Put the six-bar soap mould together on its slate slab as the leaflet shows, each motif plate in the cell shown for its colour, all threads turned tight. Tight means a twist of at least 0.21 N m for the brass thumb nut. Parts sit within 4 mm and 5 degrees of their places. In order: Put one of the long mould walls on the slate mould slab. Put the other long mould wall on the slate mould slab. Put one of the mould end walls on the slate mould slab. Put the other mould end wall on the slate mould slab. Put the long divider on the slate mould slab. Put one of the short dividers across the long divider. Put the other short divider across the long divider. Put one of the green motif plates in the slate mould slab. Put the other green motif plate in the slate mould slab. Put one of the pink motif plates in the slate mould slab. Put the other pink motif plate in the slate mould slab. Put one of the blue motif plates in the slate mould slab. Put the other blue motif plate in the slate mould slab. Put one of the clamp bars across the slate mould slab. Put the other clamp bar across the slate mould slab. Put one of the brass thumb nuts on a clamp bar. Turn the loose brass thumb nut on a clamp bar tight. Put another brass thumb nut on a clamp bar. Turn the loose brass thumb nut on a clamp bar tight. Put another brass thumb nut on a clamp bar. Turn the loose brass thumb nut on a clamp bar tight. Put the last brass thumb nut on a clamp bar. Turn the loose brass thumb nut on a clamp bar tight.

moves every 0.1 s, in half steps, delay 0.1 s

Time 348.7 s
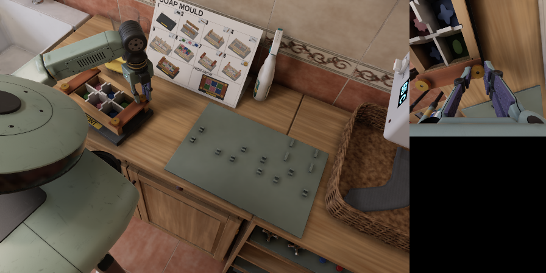C555 R459703428500600500584500554025e381665390

R498500504502610500500e502494498
R500500504502610500500e502498500
R500500504500612500500e502498500
R500500504500608500500e500494498
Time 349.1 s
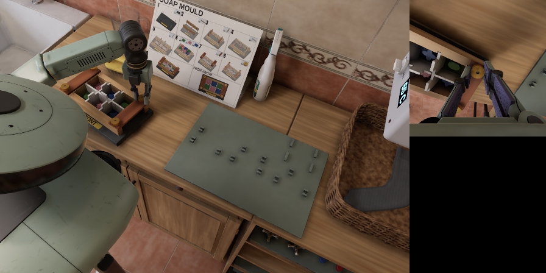C555 R459703428500600500597500475025e381664390

R500500504500608500500e500500502
R502500504500610498500e500502502
R502500504500610498500e502506504
R502500504500608498500e500498498
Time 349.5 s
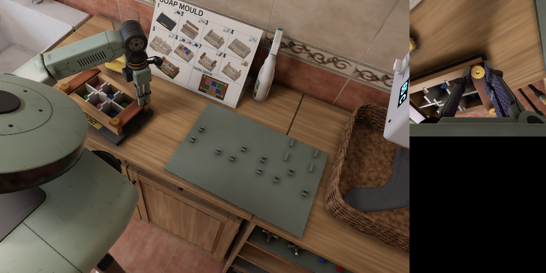C555 R459703428500600499547500412025e381664390

R502500502500608498500e500500500
R502500502500610500500e500498500
R504500502500610500500e500494498
R504500502500612498500e500500500
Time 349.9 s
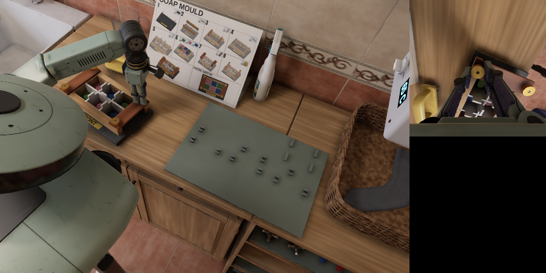C555 R459703429499600500468499405025e381664390

R502500500500610498500e502502502
R502500500500608500500e500506504
R502500500500610500500e498498498
R502500500500612498500e500498498
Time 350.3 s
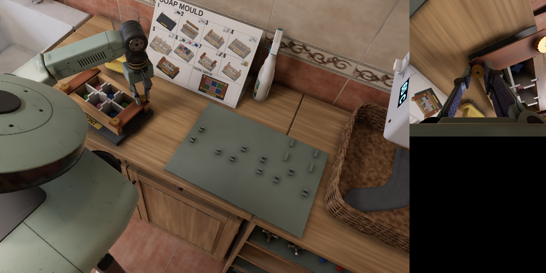C555 R459703429499600500409499459025e381665390

R502500500500608500500e500498498
R502500498500612500500e500516508
R500500498500610500500e500508504
R500500498500600500512e498508502
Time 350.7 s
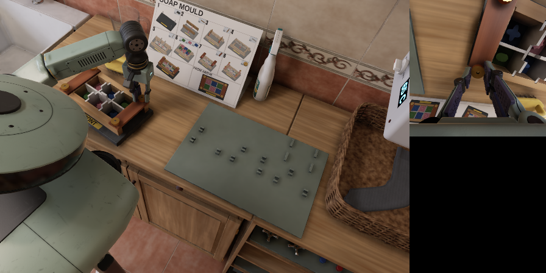C555 R459703429500600500409499541025e381666390

R500500498500562500500
R500500500500512500500
R500500500500456500500
R500500500500412500500e499458478
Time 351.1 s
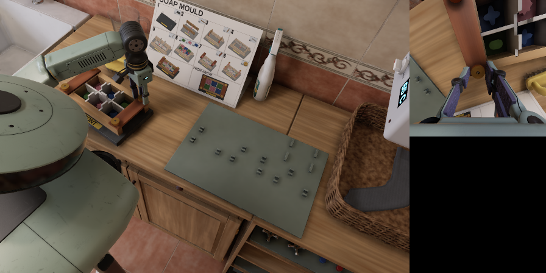C555 R459703428500600501436499577036e381667391

R500498500500394500500
R500498500500392498500
R502500502500388498500e502478488
R500500502500390500500e500500502
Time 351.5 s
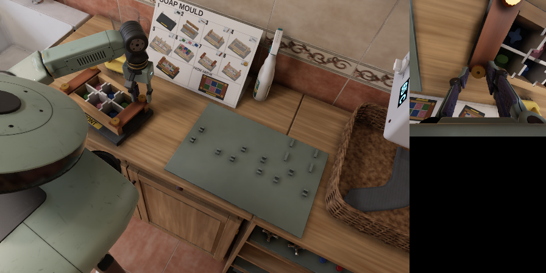C555 R459703428500600500401500515038e381657386

R500500502500392500500e502498500
R500500500500390500500e500502500
R500500500500390500500e498512506
R500500502500390500500e498504502
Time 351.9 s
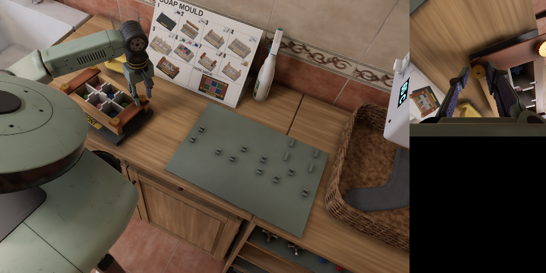C555 R459703429500600500422500437038e381657386

R500500502500388500500e498504502
R500500500500392500500e498500498
R500500500500390500500e498500498
R498500500500390500500e500492494
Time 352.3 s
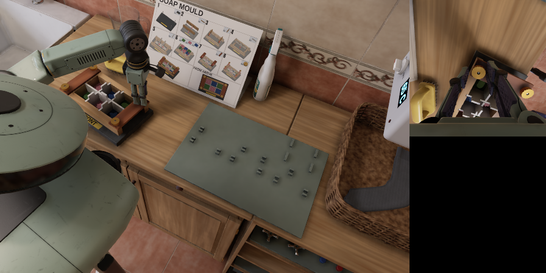C555 R459703429500600500493500400037e381658386

R498500500500392500500e500496496
R498500500500390500500e498510504
R500500500500390500500e498506502
R500500500500390500500e500500500
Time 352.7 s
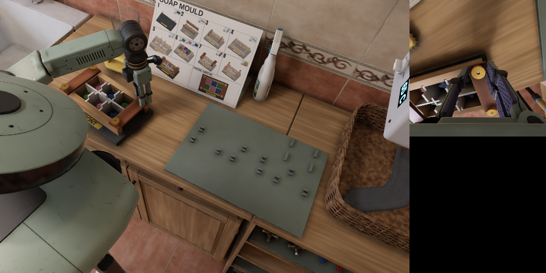C555 R459703429500600500568500427037e381658386

R500500498500390500500e500502500
R500500500500390500500e500496498
R500500500500392500500e500500500
R500500498500392500500e502498500
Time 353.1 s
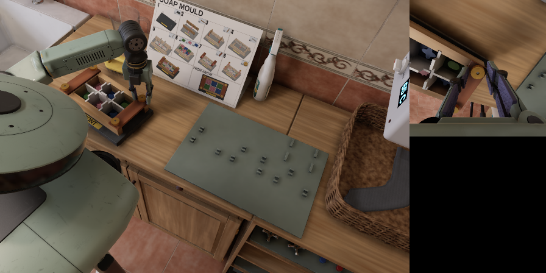C555 R459703429500600500600500501037e381658386

R500500498500392500500e500500500
R500500500500390500500e500502502
R500500500500388500500e502498500
R500500498500392500463e502502502
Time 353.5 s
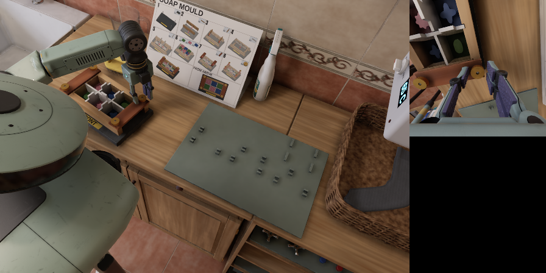C555 R459703429500600500567499574037e381658386

R500500498500392500500e502496498
R500500500500398500500e502498500
R500500500500436500500e500504504
hold
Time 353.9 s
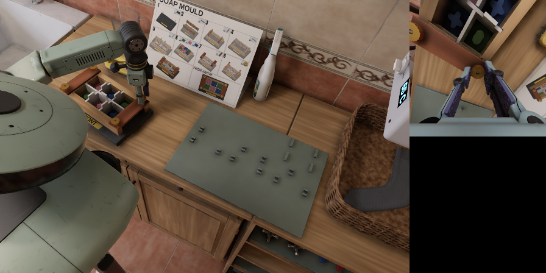C555 R459703428500600501494499600026e381657385

hold
hold
R500500500500546500500
R500500500500592500500
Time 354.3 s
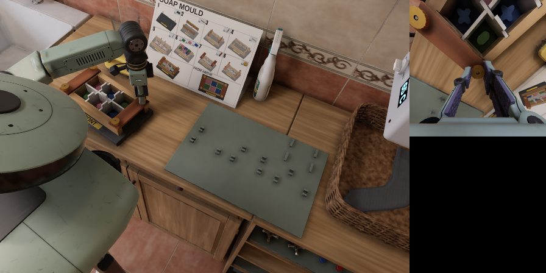C555 R459703428500600501484499599025e381658386

R500500500500610500500e501532518
R500500500498608500500e500518510
R500500500498612500500e500508504
R500500502500612500500e500508504
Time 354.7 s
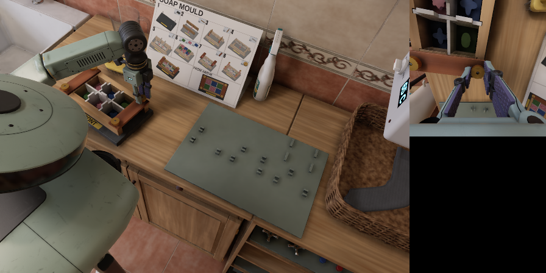C555 R459703429500600500555500583025e380664389

R500500502500610500500e502496500
R500500502500610500500e502496500
R500500502500608500500e502496500
R500500502500608500500e502496500
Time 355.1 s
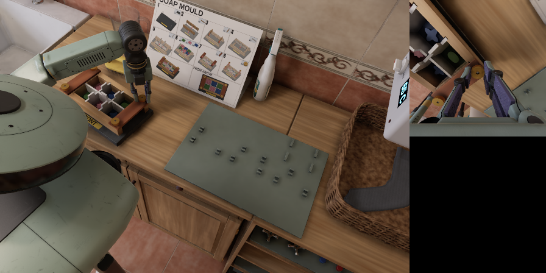C555 R459703429500600500599500515025e381664389

R500500502500610500500e502500502
R500500502500608500500e502496500
R500500502500608500500e502506506
R500500502500608500500e502500502
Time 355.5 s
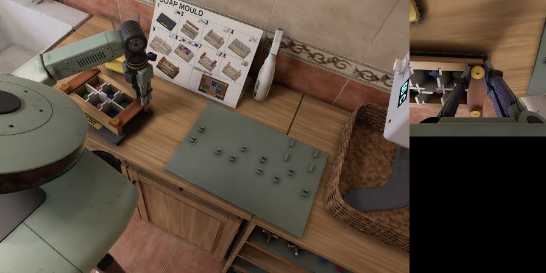C555 R459703429500600500578500437025e381664389

R500500502500612500500e502500502
R500500502500610500500e502498500
R500500502500610500500e502494498
R500500502500610500500e502500502
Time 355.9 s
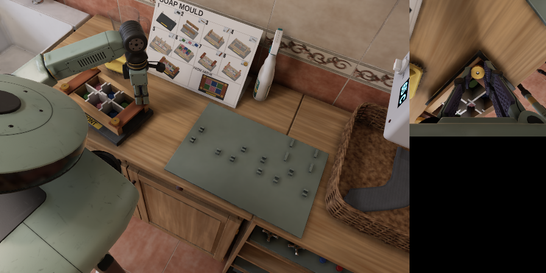C555 R459703429500600500507500400025e381665390

R502500502500608500500e498496498
R502500502500610500500e500504504
R502500502500612500500e500500500
R502500502500610500500e500500500
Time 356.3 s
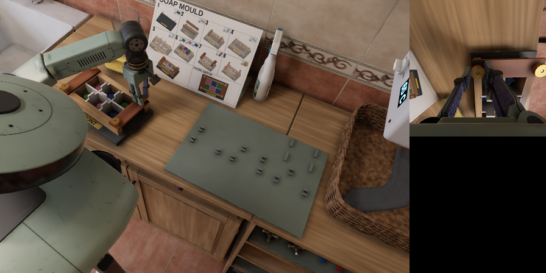C555 R459703428500600500431499428025e381665390

R502500502500610500500e500500500
R502500502500612500500e500496498
R502500502500608500500e500502502
R502500502500608500500e500502502
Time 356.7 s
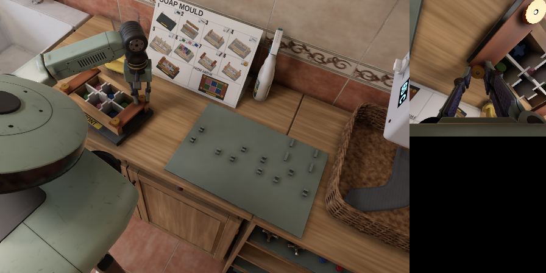C555 R459703428499600500400499502025e381664390

R502500500500608500500e498506502
R502500500500604500511
R502500500500562500500
R500500500500512500500
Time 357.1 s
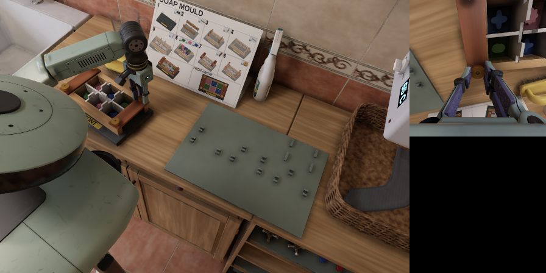C555 R459703428500600500432499573027e381667391

R500500500500456500500e498476486
R500500500500412500500
R500498500500394500500
R500500502500390498500e501450472
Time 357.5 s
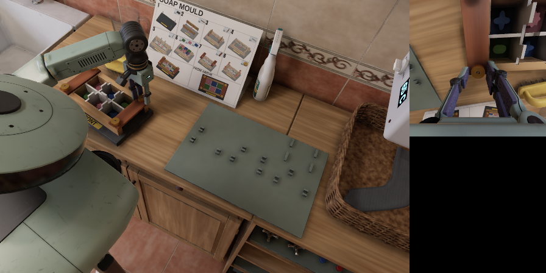C555 R459703428499600500416499554037e381664389

R500500502500390498500e502474486
R500500500500390500500e500490494
R502500500500392500500e500500500
R500500500500392500500e500504502
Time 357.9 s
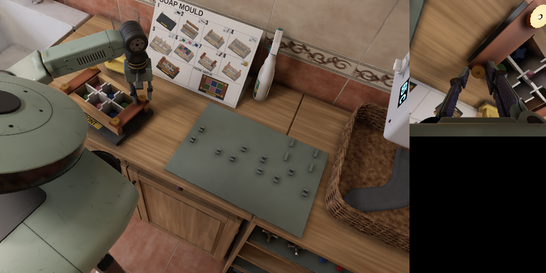C555 R459703429500600500403500474037e381657386

R500500502500390500500e500496498
R500500502500388500500e500502502
R498498500500392500500e498500498
R498500500500392500500e498500498
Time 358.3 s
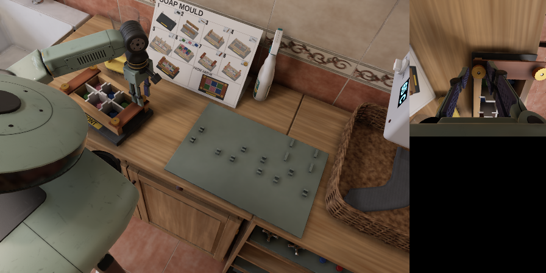C555 R459703429500600500453500412037e381657386

R498500500500392500500e498504500
R500500500500390500500e500498498
R500500500500392500500e500502500
R500500500500390500500e500500500
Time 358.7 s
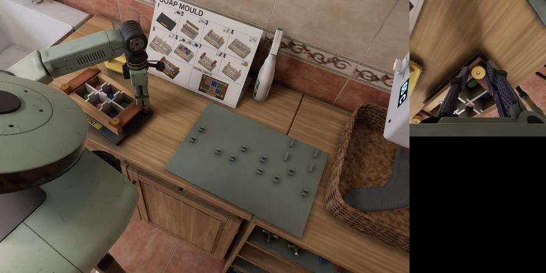C555 R459703429500600500532500405037e381657386

R500500500500390500500e500500500
R498500500500392500500e498510504
R498500500500390500500e498506502
R500500500500390500500e500500500
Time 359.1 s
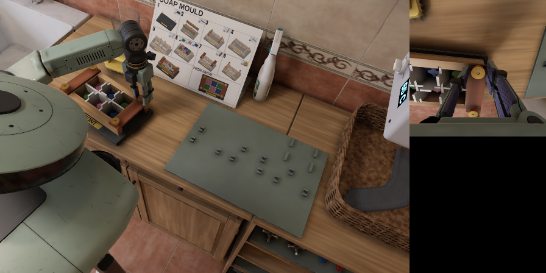C555 R459703429500600500591500459037e381658386

R500500498500392500500e500504502
R500500498500392500500e500498498
R500500500500394500500e502498500
R500500498500392500500e502496500
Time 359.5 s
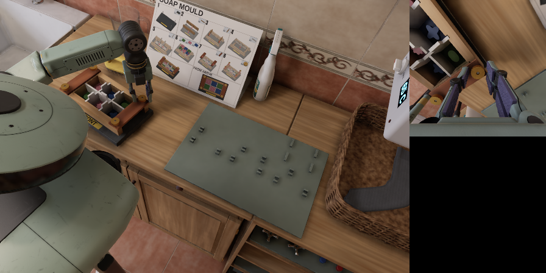C555 R459703429501600500592499540037e381658386

R502500498500388500500e500502502
R500500500500392500463e502494498
R500500500498392500500e502492496
R500500500500398500500e502494498
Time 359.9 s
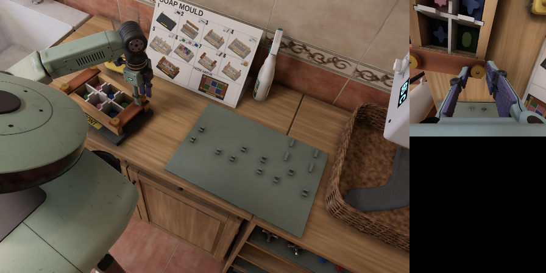C555 R459703429500600501534499594036e381657385

R502500500500436500500
hold
hold
R500500500500500500500
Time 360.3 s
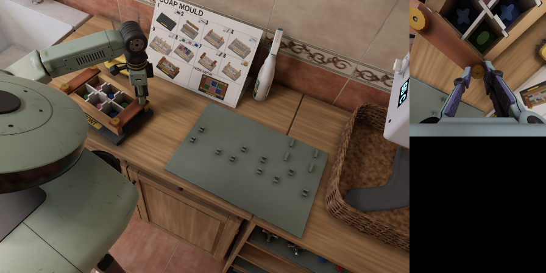C555 R459703428500600500486500599026e381656385

hold
R500500500500508500500
R500500500500546500500
R500500500500588500500e497548526
R500500500500606500500
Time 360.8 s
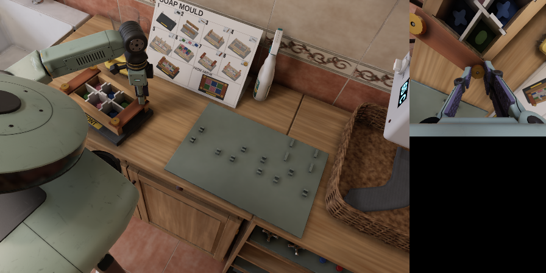C555 R459703428500600500501500600025e381658386

R500500500500610500500e498524512
R500500500500610500500e498506502
R500500502500610500500e500500500
R500500502500612500500e500496498
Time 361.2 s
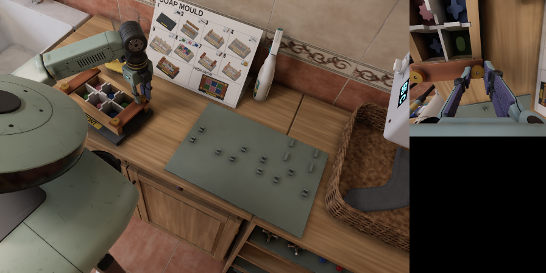C555 R459703429500600500573500569025e381664389

R500500502500612500500e500500500
R500500502500612500500e500496498
R500500502500610500500e500508504
R500500502500610500500e500502502
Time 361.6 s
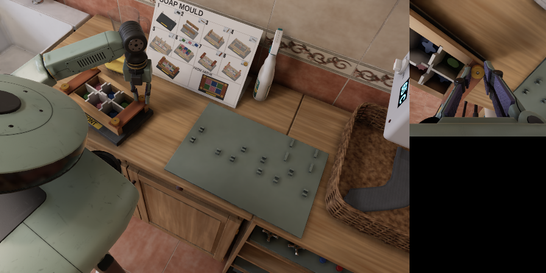C555 R459703429500600500600500491025e381664389

R500500502500610500500e502500502
R500500502500610500500e502498500
R500500502500606500500e502496500
R500500502500586500500e502492498
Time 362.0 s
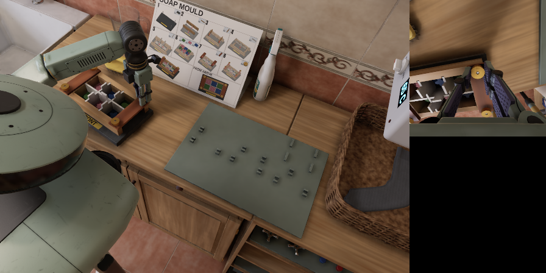C555 R459703429500600500560500420025e381665390

R500500502500568500500
R500500502500558500500e502504504
R500500502500556500500e502488496
R500500502500556500500
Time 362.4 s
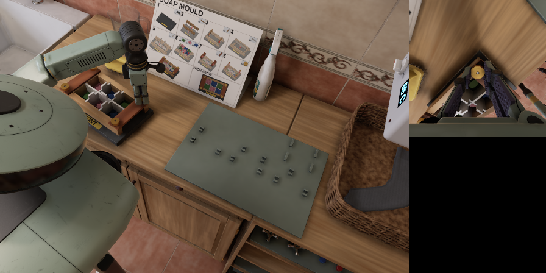C555 R459703429500600500509500400025e381665390

R500500502500556500500e502508506
R500500502500556500500e502492498
R500500502500556500500e502490496
R502500502500556500500
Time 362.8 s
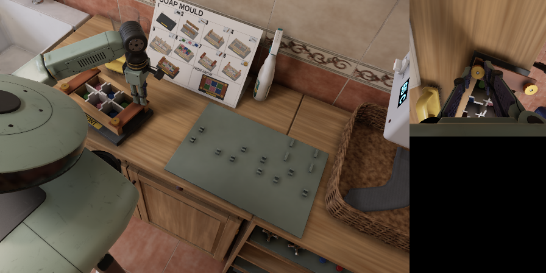C555 R459703428500600500468500405025e381664389

R502500502500554500500
R500500502500540500500e500506504
R500500500500484500500e500492496
hold
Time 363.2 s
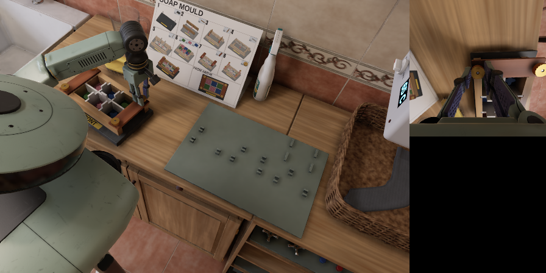C555 R459704428500600499437499423026e381666391

hold
hold
hold
R500500500500496500513
hold
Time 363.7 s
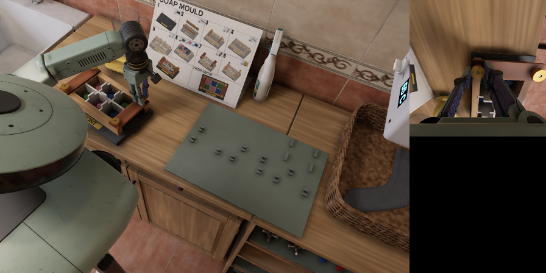C555 R459704428500600499447499416025e381665390

R500500500500498500500
hold
hold
hold
